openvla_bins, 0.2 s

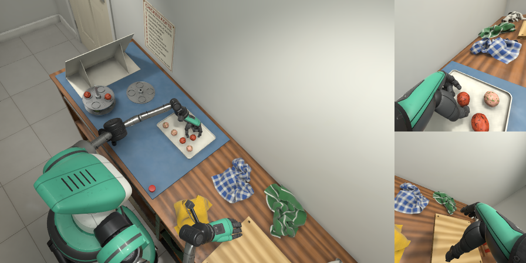R 96 374 1025, 10 45 89, 95 -29 5, 96, tips 15 -12 123, 21 106 124, 4 106 125, -13 107 122, -28 104 102. L -22 24 1512, -6 82 56, -99 3 -16, 29, tips 15 -16 124, 15 -78 126, 6 -43 74, -10 -40 66, -22 -39 59. Base. Camera 1354, 13 -51 -85

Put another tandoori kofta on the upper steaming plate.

128 128 128 128 128 128 255 128 128 128 128 128 128 128 128 128 128 128 128 128 128 128 127 130 133 128 128 128 60 128 127 128 128 131 128 128 128 128 128 128 128 128 128 128 128 128 128
